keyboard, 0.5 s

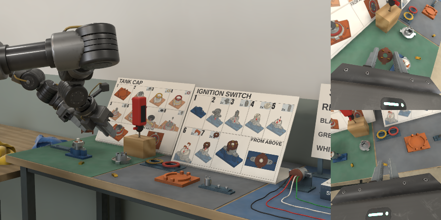R -174 333 1605, 45 69 57, 79 -1 -62, 16. L -305 390 1986, 74 64 -19, -25 0 -97, 41. Base. Camera 491, 0 16 99, 100 -1 0

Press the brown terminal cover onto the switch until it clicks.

L> a17 r16 s36 q19 x10
